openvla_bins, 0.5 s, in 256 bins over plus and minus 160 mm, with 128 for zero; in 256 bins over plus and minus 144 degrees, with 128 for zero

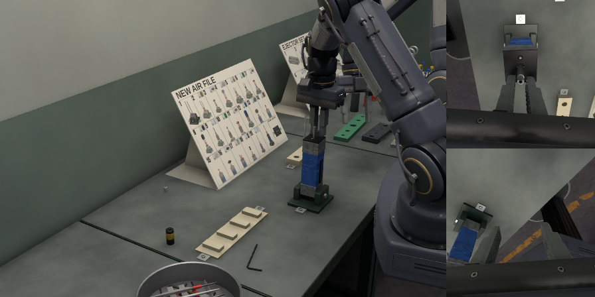R 371 -82 1495, 6 100 7, 99 -7 11, 55. L 243 -46 1375, 2 92 40, -77 -24 59, 14. Base. Camera 721, -2 -91 -41

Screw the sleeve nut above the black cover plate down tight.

128 128 128 128 128 128 128 123 128 129 127 85 109 0 128 128 128
